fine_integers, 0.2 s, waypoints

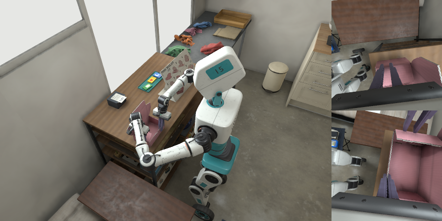R 432 46 901, 2 24 -97, 100 -4 1, 3. L 485 208 948, 0 -11 -99, 100 -4 0, 20. Base. Camera -132 949 2232, 34 -60 -73, -89 -45 -4
43200,4634,90129,-21377,-20604,-2656,260,48470,20840,94834,22085,21227,-1113,2031,0,0,0

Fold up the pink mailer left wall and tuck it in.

43162,4742,89939,-21307,-20617,-2635,0,48394,18269,94939,22384,21517,-589,2029,-12,-22,-6
